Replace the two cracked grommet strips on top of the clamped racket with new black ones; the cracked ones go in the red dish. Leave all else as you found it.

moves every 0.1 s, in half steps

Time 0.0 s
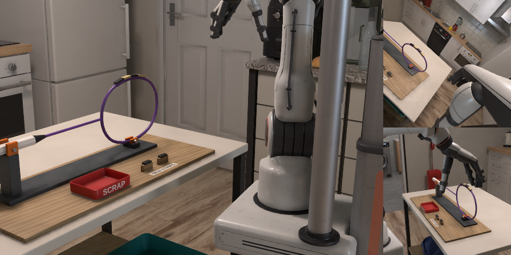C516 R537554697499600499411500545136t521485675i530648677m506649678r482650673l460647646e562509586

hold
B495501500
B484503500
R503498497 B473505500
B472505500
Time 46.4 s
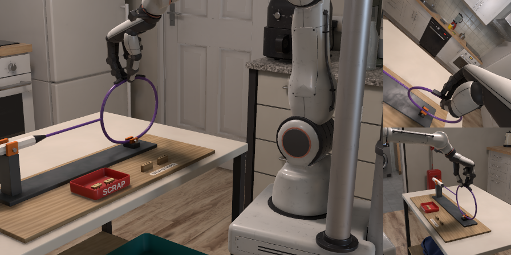C516 R454580661502600509419497558010t521551676i534582678m509582678r486561580l469559572e566509580

Rt500498500i500502500m500501500
Rt500498500i500502500m500502500
Rt500497500i500503500m500503500
hold
Rm500502500r500499502l501498503
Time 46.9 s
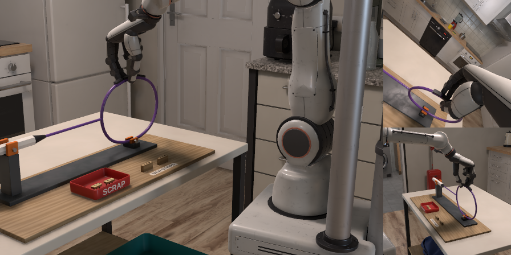C516 R454581661502600509419497558017t521547676i534586678m509586678r486561580l469559573e566509580

Rr500499505l501497504
Rt501499500r500498505l501497508
Rr500498509
Rl500500505
Rr500501505l501500502
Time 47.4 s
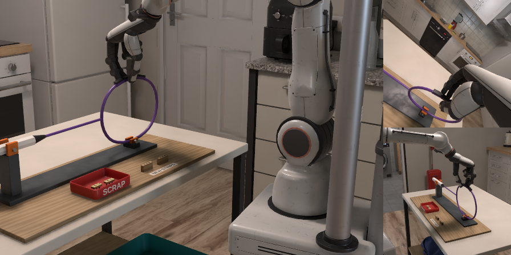C516 R454581661502600509419497558019t521546676i534586678m509586678r486558590l469556582e566509580

Rr500500503l501500502
R502498501t500497500i500503500m500503500l501500502
R500486500t500491500i500509500m500509500r500499502l500500502
R501474498t500497500i500503500m500503500
R504462495t500495500i500506500m500505500
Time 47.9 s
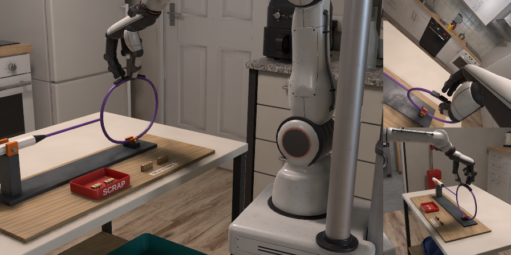C516 R453578661502600509419497558031t521540676i534592678m509593678r486557593l469556584e566509580

R509454492498500499500t500492500i500508500m500508500
R519446485496500501500t500486500i500514500m500514500
R532440478493500502500t500488500i500512500m500512500
R539438474491500503500i500507500
R542444473491502502500
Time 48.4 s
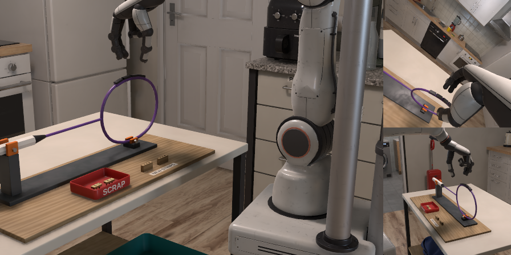C516 R460562655500600503419498559059t521527676i534607678m509607678r486557593l469556584e571509576

R534458479494502500500
R521472485494500500500
R510486495
hold
hold
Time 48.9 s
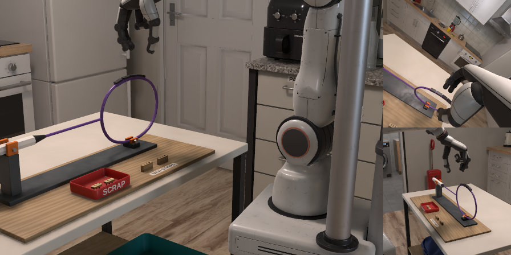C516 R464557652500600500419500559060t521526676i534607678m509607678r486557593l469556584e574509573

hold
hold
hold
hold
hold
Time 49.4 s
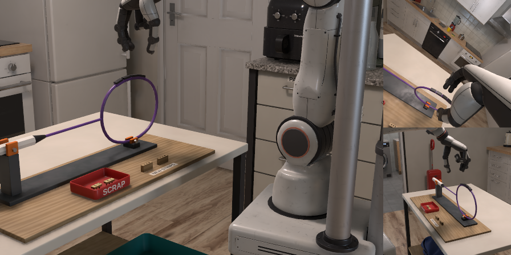C516 R464557652500600500419500559060t521526676i534607678m509607678r486557593l469556584e574509573

hold
hold
hold
hold
hold
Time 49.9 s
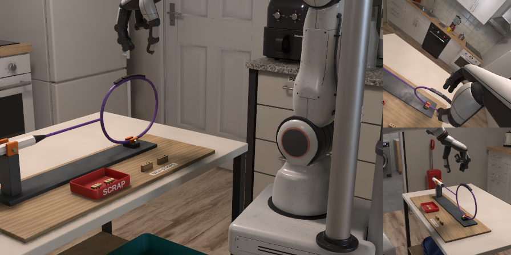C516 R464557652500600500419500559060t521526676i534607678m509607678r486557593l469556584e574509574

done
